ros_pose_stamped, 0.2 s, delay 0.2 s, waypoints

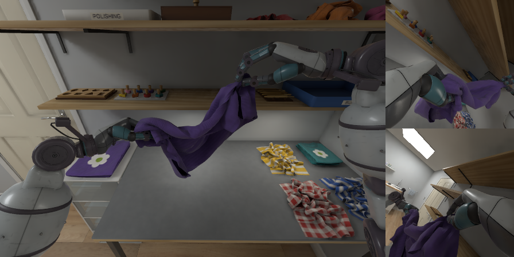R 606 -156 1402, 33 64 -69, 31 61 72, 0, tips 23 68 148, 31 87 154, 5 87 153. L 590 131 1242, -2 -99 -17, -100 1 1, 0, tips 24 -46 154, 30 -65 156, 11 -61 155. Base. Head 0 32. Camera 173 0 1520, 85 0 -52, 0 -100 0
right_pose: {position: {x: 0.6056, y: -0.1556, z: 1.4020}, orientation: {x: 0.216, y: 0.894, z: 0.383, w: 0.092}}
right_gripper: {position: 0.0000}
right_thumb: {thumb_x: 0.0234, thumb_y: 0.0681, thumb_z: 0.1481}
right_index: {index_x: 0.0306, index_y: 0.0869, index_z: 0.1542}
right_middle: {middle_x: 0.0053, middle_y: 0.0865, middle_z: 0.1526}
left_pose: {position: {x: 0.5903, y: 0.1308, z: 1.2422}, orientation: {x: 0.539, y: -0.543, z: 0.449, w: 0.461}}
left_gripper: {position: 0.0000}
left_thumb: {thumb_x: 0.0237, thumb_y: -0.0461, thumb_z: 0.1541}
left_index: {index_x: 0.0303, index_y: -0.0652, index_z: 0.1556}
left_middle: {middle_x: 0.0106, middle_y: -0.0611, middle_z: 0.1551}
base: {forward: 0.0000, left: 0.0000, turn_left: 0.000}
head: {pan: 0.000, tilt: 0.550}

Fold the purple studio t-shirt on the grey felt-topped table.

right_pose: {position: {x: 0.6056, y: -0.1656, z: 1.3520}, orientation: {x: 0.235, y: 0.908, z: 0.337, w: 0.086}}
right_thumb: {thumb_x: 0.0263, thumb_y: 0.0893, thumb_z: 0.1355}
right_index: {index_x: 0.0297, index_y: 0.0665, index_z: 0.1476}
right_middle: {middle_x: 0.0058, middle_y: 0.0803, middle_z: 0.1505}
left_pose: {position: {x: 0.5903, y: 0.1208, z: 1.3122}, orientation: {x: 0.533, y: -0.537, z: 0.457, w: 0.468}}
left_thumb: {thumb_x: 0.0262, thumb_y: -0.0875, thumb_z: 0.1340}
left_index: {index_x: 0.0282, index_y: -0.0364, index_z: 0.1415}
left_middle: {middle_x: 0.0066, middle_y: -0.0481, middle_z: 0.1475}
base: {forward: 0.0000, left: 0.0004, turn_left: 0.000}
head: {pan: -0.002, tilt: 0.550}
